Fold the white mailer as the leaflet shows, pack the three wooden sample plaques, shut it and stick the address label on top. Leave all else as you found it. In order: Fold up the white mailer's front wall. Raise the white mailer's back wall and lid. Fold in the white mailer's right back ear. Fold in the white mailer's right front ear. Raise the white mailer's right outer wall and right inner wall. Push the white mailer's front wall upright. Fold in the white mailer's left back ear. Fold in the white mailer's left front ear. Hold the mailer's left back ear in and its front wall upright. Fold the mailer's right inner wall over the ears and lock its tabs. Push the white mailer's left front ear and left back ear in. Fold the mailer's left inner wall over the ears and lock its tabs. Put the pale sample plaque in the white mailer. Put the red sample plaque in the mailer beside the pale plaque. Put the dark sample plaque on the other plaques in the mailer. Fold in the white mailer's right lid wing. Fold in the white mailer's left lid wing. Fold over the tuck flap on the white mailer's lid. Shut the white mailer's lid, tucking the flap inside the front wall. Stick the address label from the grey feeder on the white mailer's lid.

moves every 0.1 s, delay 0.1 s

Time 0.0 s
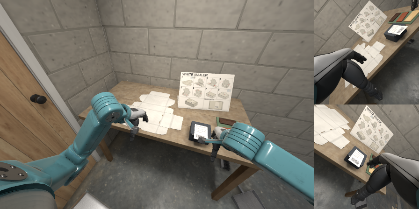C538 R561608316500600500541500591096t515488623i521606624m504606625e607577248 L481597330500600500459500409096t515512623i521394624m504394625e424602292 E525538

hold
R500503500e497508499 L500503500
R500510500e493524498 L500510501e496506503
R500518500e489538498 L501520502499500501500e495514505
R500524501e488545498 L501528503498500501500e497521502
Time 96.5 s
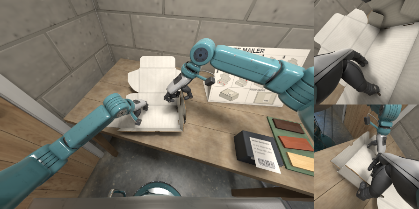C551 R524596332532595500405532500026t516518607i516575607m506544574e592546299 L480625332500600501457501410073t515499624i521410625m504410625e414595267 E500552

R469527501500500509500
R480529502500500512500
R493527502500500515500
R502521501500500513500t500501500
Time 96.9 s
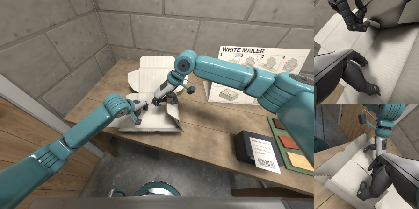C551 R511605332522597500403522500026t516518606i516575607m506544575e585552300 L480625332500600501457501410073t515499624i521410625m504410625e414595267 E500552

R505515501500500507500
Rm501499499
R501503501500500501500t500499500
hold
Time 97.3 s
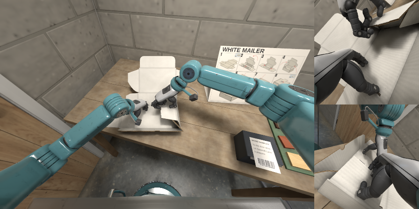C551 R511610332511599500401511500025t516520606i516575607m506544574e589558298 L480625332500600501457501410073t515499624i521410625m504410625e413595267 E500552

hold
R506486502500500499500t501498501m499500501
R511470502500500498500
R518464501500500500500
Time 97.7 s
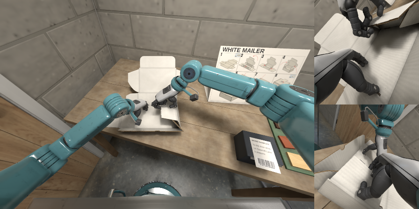C551 R512606332511599500401511500026t516519606i516575607m506543574e591555298 L480625332500600501457501410073t515499624i521410625m504410625e413595267 E500552

R525469501499500502500m500501500
R534474501499500506500e531489486
R540478501500500509500t500501500
R544483501500500509500
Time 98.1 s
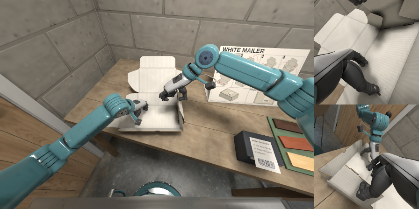C551 R524593332506600500400506500027t517518607i516575607m506544574e604550292 L480625332500600501457501410073t515499624i521410625m504410625e414595267 E500552

R545488502499500509500
R545493502499500509500
R546498501499500509500
R547502501500500509500
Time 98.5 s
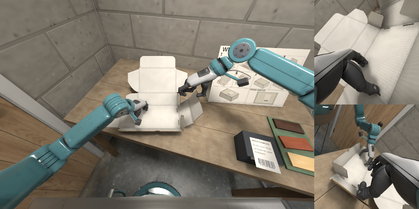C551 R540588333494600500400494500026t517519607i516575607m506544574e614551284 L480625332500600501457501410073t515499624i521410625m504410625e413595267 E500552

R544503501500500508500e519500477
R528503501
R510502501499500501500
hold
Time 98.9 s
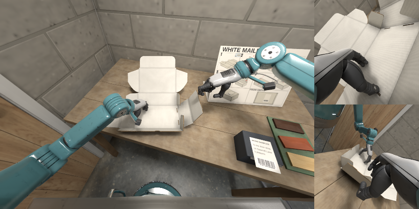C551 R556588333483599500401483500026t517519607i516575607m506544574e621552274 L480625332500600501457501410073t514499624i521410625m504410625e413595267 E500552

hold
R500501502500500500500
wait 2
Rt500499501i500501503m500500501
Rt501495508i500507511m500500512
Rt503486516i501518517m499509532
